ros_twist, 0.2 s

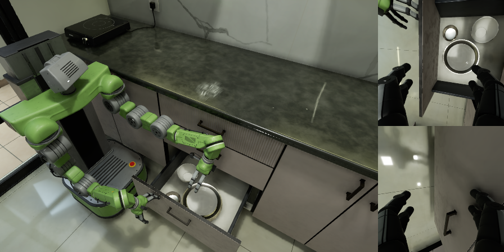R 490 -80 357, 20 40 -90, -8 92 39, 118, tips 18 -68 147, 18 66 147, -18 67 147, -18 -68 146. L 681 118 547, -14 -21 -97, -4 98 -21, 121, tips 18 69 146, 18 -68 147, -18 -69 147, -18 69 147. Camera 943 -399 1515, -37 59 -71, 85 53 0

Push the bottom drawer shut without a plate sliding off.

right_twist: {linear: {x: 0.001, y: 0.198, z: -0.001}, angular: {x: 0.00, y: 0.00, z: 0.00}}
right_gripper: {position: 0.125}
right_thumb: {thumb_x: 0.000, thumb_y: 0.000, thumb_z: 0.000}
right_index: {index_x: 0.000, index_y: 0.006, index_z: -0.002}
right_middle: {middle_x: 0.000, middle_y: 0.006, middle_z: -0.002}
right_ring: {ring_x: 0.000, ring_y: 0.000, ring_z: 0.000}
left_twist: {linear: {x: 0.000, y: 0.001, z: 0.000}, angular: {x: 0.00, y: 0.00, z: 0.00}}
left_gripper: {position: 0.121}
left_thumb: {thumb_x: 0.000, thumb_y: 0.000, thumb_z: 0.000}
left_index: {index_x: 0.000, index_y: 0.000, index_z: 0.000}
left_middle: {middle_x: 0.000, middle_y: 0.000, middle_z: 0.000}
left_ring: {ring_x: 0.000, ring_y: 0.000, ring_z: 0.000}
